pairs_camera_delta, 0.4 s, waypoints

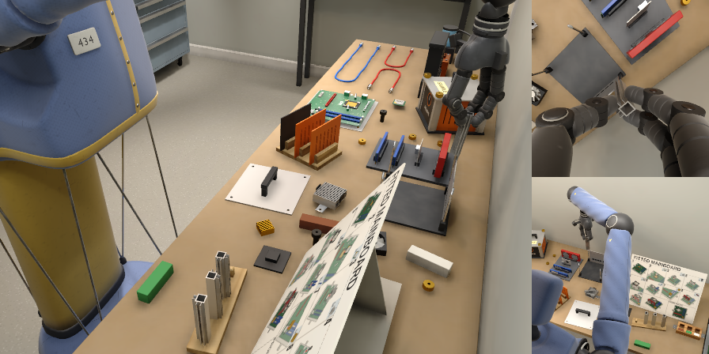R 425 -129 968, 2 81 58, 92 -24 31, 4, tips 0 -13 176, 15 14 177, -15 13 177. Base. Camera 662, 1 -82 -57

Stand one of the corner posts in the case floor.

position x=+1 y=+18 z=+14 rotation rx=-0.1 ry=+0.0 rz=-0.1 grip=-4 thumb thumb_x=+0 thumb_y=+9 thumb_z=-5 index index_x=+0 index_y=-7 index_z=-3 middle middle_x=+0 middle_y=-8 middle_z=-3 | base forward=+0 left=+0 turn_left=+0.0
